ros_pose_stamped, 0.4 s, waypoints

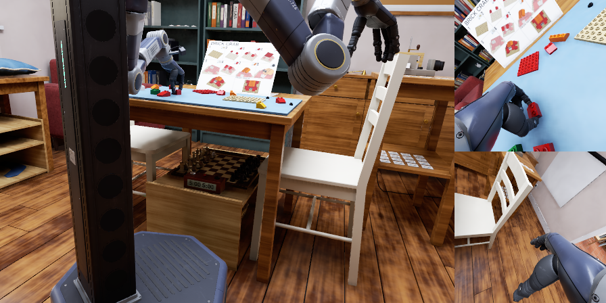R 464 -343 929, 0 0 -100, 97 -26 0, 96, tips 15 -12 123, 21 106 124, 4 106 125, -13 107 122, -28 104 102. L 385 460 749, 0 0 -100, -92 -40 0, 13, tips 14 -28 124, 15 -67 125, 6 -44 67, -10 -40 60, -21 -39 54. Base. Camera -354 -759 912, 63 72 -30, 76 -64 5
right_pose: {position: {x: 0.4641, y: -0.3431, z: 0.9295}, orientation: {x: -0.793, y: -0.609, z: -0.001, w: 0.001}}
right_gripper: {position: 0.0960}
right_thumb: {thumb_x: 0.0150, thumb_y: -0.0120, thumb_z: 0.1231}
right_index: {index_x: 0.0211, index_y: 0.1057, index_z: 0.1242}
right_middle: {middle_x: 0.0040, middle_y: 0.1063, middle_z: 0.1253}
right_ring: {ring_x: -0.0125, ring_y: 0.1067, ring_z: 0.1216}
right_little: {little_x: -0.0281, little_y: 0.1044, little_z: 0.1022}
left_pose: {position: {x: 0.3849, y: 0.4596, z: 0.7491}, orientation: {x: -0.838, y: 0.546, z: 0.002, w: 0.000}}
left_gripper: {position: 0.0127}
left_thumb: {thumb_x: 0.0141, thumb_y: -0.0276, thumb_z: 0.1238}
left_index: {index_x: 0.0149, index_y: -0.0670, index_z: 0.1254}
left_middle: {middle_x: 0.0064, middle_y: -0.0436, middle_z: 0.0672}
left_ring: {ring_x: -0.0098, ring_y: -0.0401, ring_z: 0.0597}
left_little: {little_x: -0.0208, little_y: -0.0393, little_z: 0.0543}
base: {forward: 0.0000, left: 0.0000, turn_left: 0.000}

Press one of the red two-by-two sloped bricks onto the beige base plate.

right_pose: {position: {x: 0.4642, y: -0.3430, z: 0.9295}, orientation: {x: -0.793, y: -0.609, z: -0.001, w: 0.001}}
left_pose: {position: {x: 0.3868, y: 0.4585, z: 0.7606}, orientation: {x: -0.838, y: 0.546, z: 0.002, w: 0.000}}
left_gripper: {position: 0.0000}
left_thumb: {thumb_x: 0.0203, thumb_y: -0.0684, thumb_z: 0.1040}
left_index: {index_x: 0.0236, index_y: -0.0250, index_z: 0.1026}
left_middle: {middle_x: 0.0064, middle_y: -0.0436, middle_z: 0.0642}
left_ring: {ring_x: -0.0098, ring_y: -0.0411, ring_z: 0.0567}
left_little: {little_x: -0.0208, little_y: -0.0403, little_z: 0.0523}
base: {forward: -0.0002, left: 0.0001, turn_left: 0.000}
